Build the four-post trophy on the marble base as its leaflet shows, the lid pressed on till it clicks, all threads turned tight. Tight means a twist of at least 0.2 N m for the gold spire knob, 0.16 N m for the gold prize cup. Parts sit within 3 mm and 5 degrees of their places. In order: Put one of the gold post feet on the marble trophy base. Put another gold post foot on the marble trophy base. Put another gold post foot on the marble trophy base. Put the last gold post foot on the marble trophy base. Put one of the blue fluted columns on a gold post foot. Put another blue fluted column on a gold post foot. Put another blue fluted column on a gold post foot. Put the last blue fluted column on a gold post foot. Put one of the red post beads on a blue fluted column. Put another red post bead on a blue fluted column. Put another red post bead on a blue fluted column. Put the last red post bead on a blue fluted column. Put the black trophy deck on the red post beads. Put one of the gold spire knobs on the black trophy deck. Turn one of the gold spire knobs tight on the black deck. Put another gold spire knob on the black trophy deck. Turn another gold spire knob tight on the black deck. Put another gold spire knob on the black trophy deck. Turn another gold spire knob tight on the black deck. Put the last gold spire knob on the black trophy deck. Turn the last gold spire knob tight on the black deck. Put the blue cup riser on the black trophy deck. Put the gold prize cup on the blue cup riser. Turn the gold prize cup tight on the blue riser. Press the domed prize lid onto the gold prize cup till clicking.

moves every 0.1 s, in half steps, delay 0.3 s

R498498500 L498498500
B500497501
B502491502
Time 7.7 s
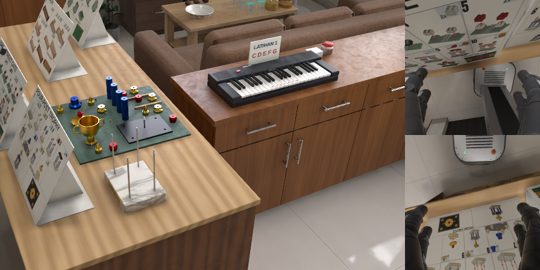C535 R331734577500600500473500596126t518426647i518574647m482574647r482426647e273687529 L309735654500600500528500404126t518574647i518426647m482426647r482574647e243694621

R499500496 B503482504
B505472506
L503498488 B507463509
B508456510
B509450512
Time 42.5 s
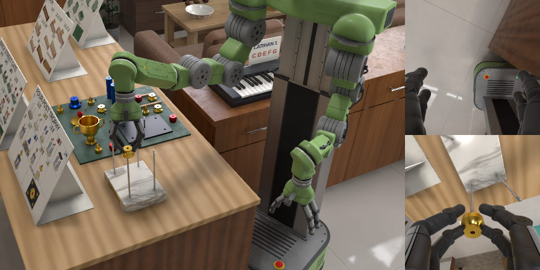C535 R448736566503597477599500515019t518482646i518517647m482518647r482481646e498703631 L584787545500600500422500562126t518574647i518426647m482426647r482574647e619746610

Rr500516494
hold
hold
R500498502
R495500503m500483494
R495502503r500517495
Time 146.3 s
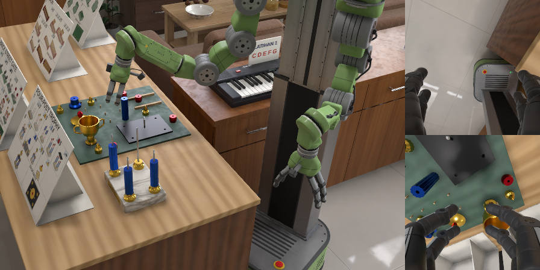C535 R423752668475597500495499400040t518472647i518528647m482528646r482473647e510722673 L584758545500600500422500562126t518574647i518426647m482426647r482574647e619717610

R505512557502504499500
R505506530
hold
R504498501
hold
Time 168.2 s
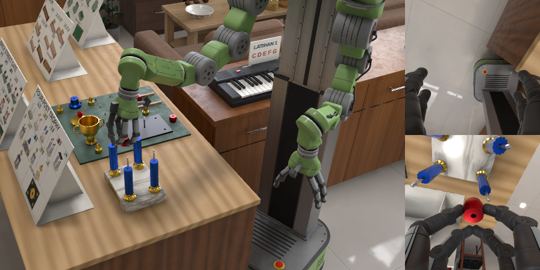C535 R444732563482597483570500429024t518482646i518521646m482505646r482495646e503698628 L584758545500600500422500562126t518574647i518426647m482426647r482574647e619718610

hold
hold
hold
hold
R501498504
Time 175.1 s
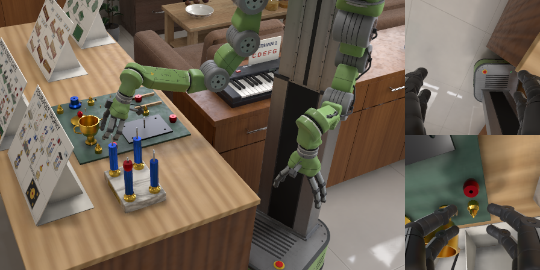C535 R420773634461591489527500404043t518471647i518529646m482529646r482471647e518725666 L584758545500600500422500562126t518574647i518426647m482426647r482574647e619717610

R501520502
R501540504t500502500i500498500m500498500r500502500
R501548504t500504499i500495499m500495499r500505499
R501546502t500502500i500499500m500498500r500502500
R501536502t500504499i500495499m500495499r500506499
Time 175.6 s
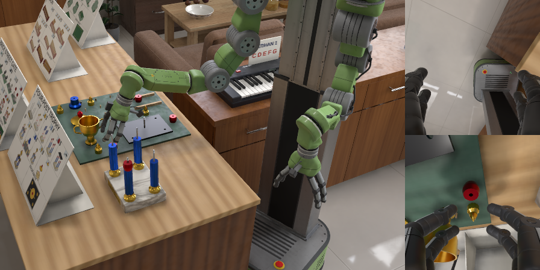C535 R420778635461591489527500404042t518471647i518529646m482529646r482471647e518726666 L584758545500600500422500562126t518574647i518426647m482426647r482574647e619717610

R502524500t500499501i500501501m500501501r500499501
R504512501
R502502500
hold
Rt500504500i500497500m500497500r500504500
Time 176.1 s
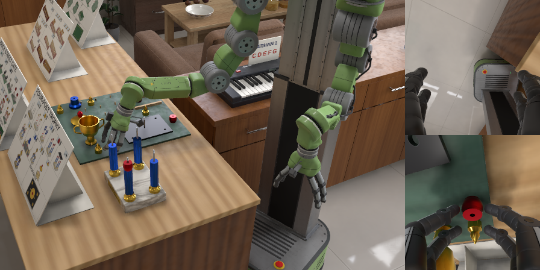C535 R420787635461591489527500404037t518473647i518526646m482526647r482474647e518727667 L584758545500600500422500562126t518574647i518426647m482426647r482574647e619717610

Rt500506500i500495500m500494500r500506500
Rt500506500i500495500
Rt500506500i500495500m500494500r500506500
Rt500506500i500495500m500494500r500506500
Rt500501500i500498500m500494500r500506500
Ri500499500m500494500r500506500
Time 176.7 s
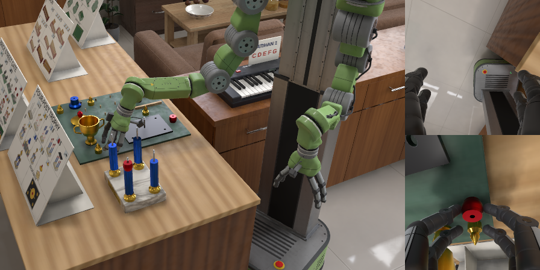C535 R420787635461591489527500404028t518478647i518523647m482522647r482478647e518727667 L584758545500600500422500562126t518574647i518426647m482426647r482574647e619717610

Rm500494499r500506499
Rm500494499r500506499
Rm500495500r500506500
Rm500496500
Rm500496500r500505500
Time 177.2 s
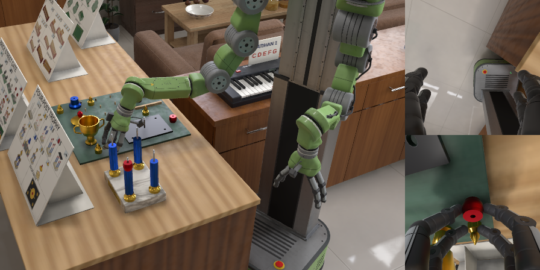C535 R420787635461591489527500404027t518479647i518522647m482513647r482487647e518727667 L584758545500600500422500562126t518574647i518426647m482426647r482574647e619717610

Rm500495500r500505500
Rm500495500
Rt500505498i500493498m500497498r500504498
Rt500510496i500486495m500490494r500511493
Rt500515494i500479492m500483490r500518489
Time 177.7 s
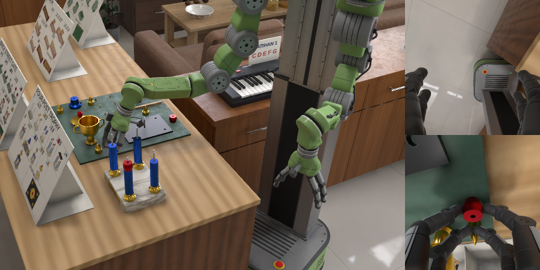C535 R420787635461591489527500404027t518479647i518522647m482508647r482493647e518727667 L584758545500600500422500562126t518574647i518426647m482426647r482574647e619717610

Rt500515495i500478492m500482491r500518490
hold
Ri500479492
hold
hold
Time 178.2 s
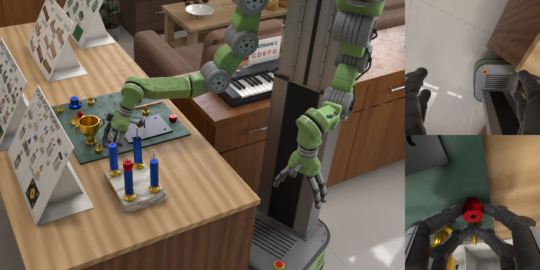C535 R420787635461591489527500404023t518481646i518520647m482506645r482495645e518727667 L584758545500600500422500562126t518574647i518426647m482426647r482574647e619717610

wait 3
R502498499
hold
R502498500
hold
R502494500
R502476500
R502456500
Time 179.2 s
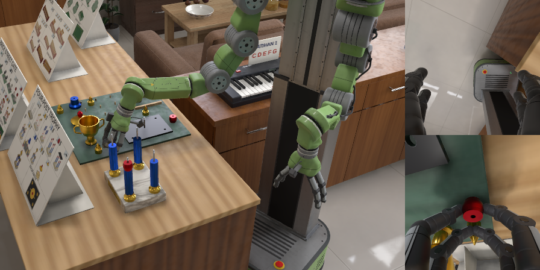C535 R420787635461591489527500404023t518481647i518520647m482506645r482495645e518727666 L584758545500600500422500562126t518574647i518426647m482426647r482574647e619717610

R504438499500498500500
R506424491500494498500
R510416474500490498500
R518412457500488498500
R525416444502486499500
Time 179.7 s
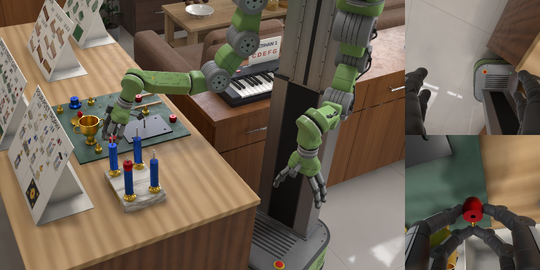C535 R421774634461591488529500404023t518481647i518520647m482506645r482495645e518726666 L584758545500600500422500562126t518574647i518426647m482426647r482574647e619717610

R528422435502484499500
R531428429500484498500
R535430428499482498500
R539432429500482498500
R542436428500480498500
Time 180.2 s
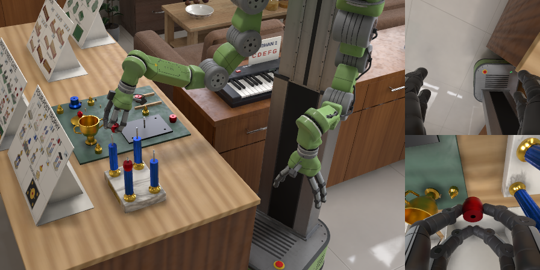C535 R427752618464592484542501409023t518481647i518520647m482506645r482495645e515721661 L584758545500600500422500562126t518574647i518426647m482426647r482574647e619717610

R546442425500478498500
R552448426499478498500
R556454427498478500500
R560460426498478500500
R566472427498476500500
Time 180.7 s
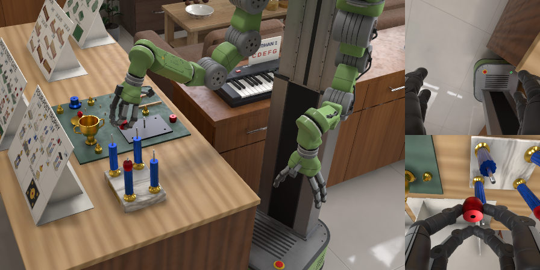C535 R440736598468592478558500419023t518481647i518520647m482506645r482495645e513715653 L584758545500600500422500562126t518574647i518426647m482426647r482574647e619717610

R570482428498476500500
R574494431498476501500
R571506434498476501500
R552522455498482501500
R533530475498490500500
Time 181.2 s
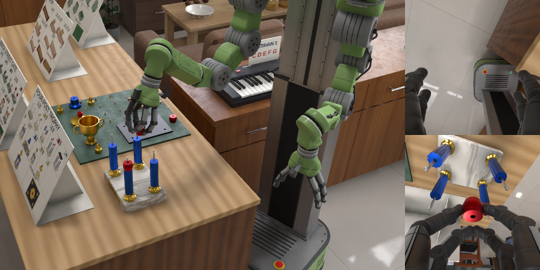C535 R458729577473592470575500433023t518481647i518520647m482506645r482495645e517713645 L584758545500600500422500562126t518574647i518426647m482426647r482574647e619717610

R515520489498496500500
R504506499
hold
hold
hold
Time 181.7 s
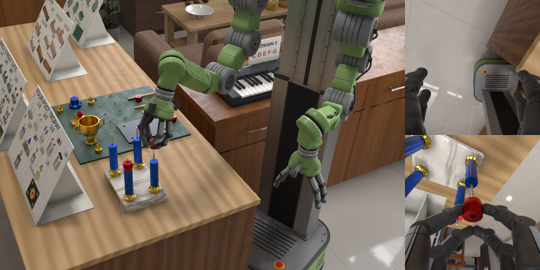C535 R466735570476591467580500440023t518481647i518520647m482506645r482495645e521716644 L584758545500600500422500562126t518574647i518426647m482426647r482574647e619717610

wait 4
R501502504
R501506504
R501508502
R501508502
R501510502
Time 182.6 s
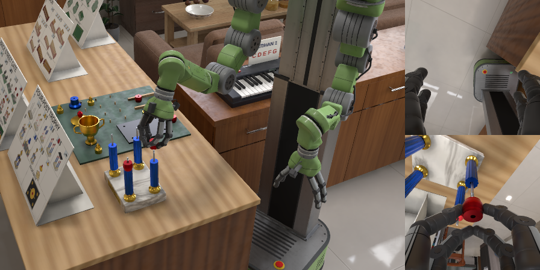C535 R466735570476591467580500440023t518481647i518520647m482506645r482495645e521716645 L584758545500600500422500562126t518574647i518426647m482426647r482574647e619717610

R500510502
R500508500
R502508500
R501506502
R501502502
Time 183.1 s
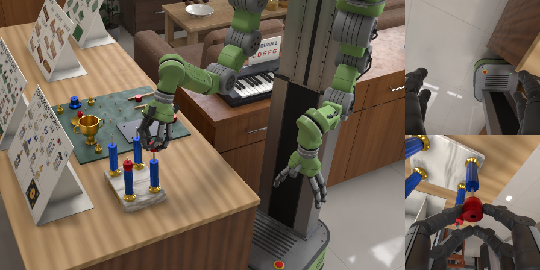C535 R466738570476591467580500440023t518481647i518520647m482506645r482495645e522717646 L584758545500600500422500562126t518574647i518426647m482426647r482574647e619717610

hold
hold
R501518502
R501536502
R500536502500500500500
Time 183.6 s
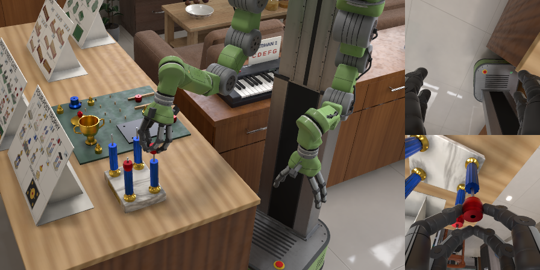C535 R466739570476591467580500440023t518481647i518520647m482506645r482495645e522717646 L584758545500600500422500562126t518574647i518426647m482426647r482574647e619717610

R500528502
R501520502
R502516500t500511496i500484495m500487494r500513494
R502508500t500504499i500494499m500495498r500505498
Rt500499500i500501500m500501500r500499500
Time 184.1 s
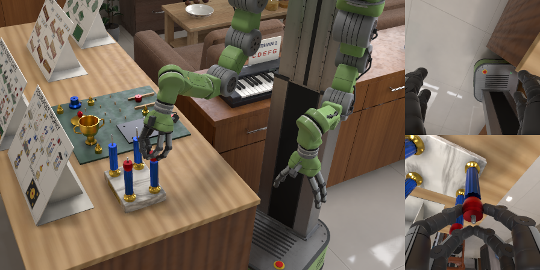C535 R466748570476591467580500440023t518481647i518520647m482506645r482495645e523720648 L584758545500600500422500562126t518574647i518426647m482426647r482574647e619717610

Rt500499500i500501500m500501500
Rt500498500i500502500m500502500r500498500
Rt500498500i500502500m500502500
Rt500494500i500505500m500507500r500493500
Rt500490499i500510499m500518500r500481500
Rt500489500i500512500m500521501r500478501
Rt500494500i500508500r500482501
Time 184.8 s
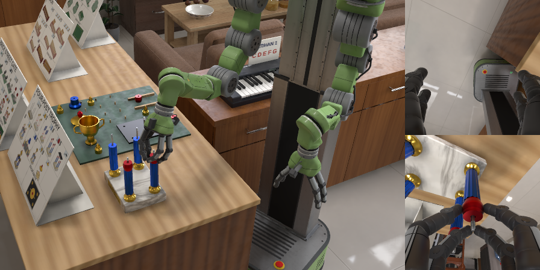C535 R466749570476591467580500440030t518478647i518524647m482509646r482492646e524721648 L584758545500600500422500562126t518574647i518426647m482426647r482574647e619717610

Rt500499500i500502500
Ri500498500m500504500
Ri500497500
hold
hold
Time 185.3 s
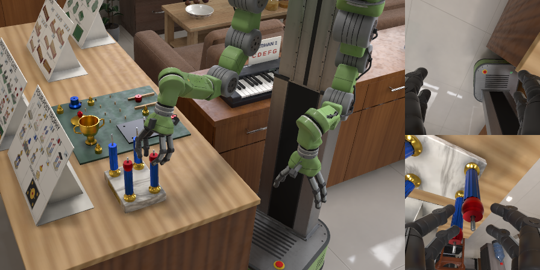C535 R466749570476591467580500440050t518468647i518534647m482530647r482470647e524721648 L584758545500600500422500562126t518574647i518426647m482426647r482574647e619717610

hold
R500468502
R497436505500504498500t500502500i500498500m500498500r500501500
R484422523501514494500t500504499i500494499m500494499r500506499
R468426542502524490500t500502500i500498500m500498500r500501500
R450456564503528488500
R438490582503530488500
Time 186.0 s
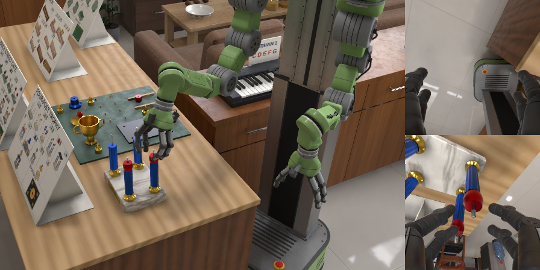C535 R465740571476592468579499438046t518469647i518531647m482531647r482469647e521717646 L584758545500600500422500562126t518574647i518426647m482426647r482574647e619717610

R434506589502532490500i500501500m500501500r500499500
R434506589502532490500
R436508590502532490500
R439508593502532490500
R445508594504532493500
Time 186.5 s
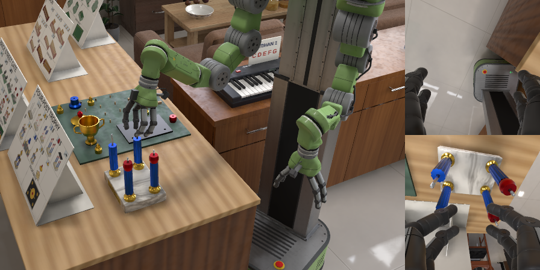C535 R450734591477594475558493419042t518471647i518529647m482529647r482471647e513714650 L584758545500600500422500562126t518574647i518426647m482426647r482574647e619717610

R449510597504532493500
R454512598504534493500
R458512601503534495500
R466512603503534495500
R472512604505536495500
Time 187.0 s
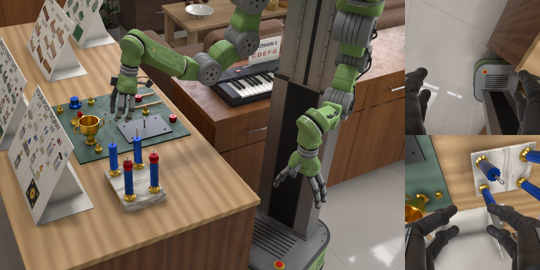C535 R434737617480597484530490405043t518471647i518529647m482529647r482470647e507713658 L584758545500600500422500562126t518574647i518426647m482426647r482574647e619717610

R475514605505536495500
R479516606505536497500
R486516606505536497500
R492516607505536497500
R497518608505536497500
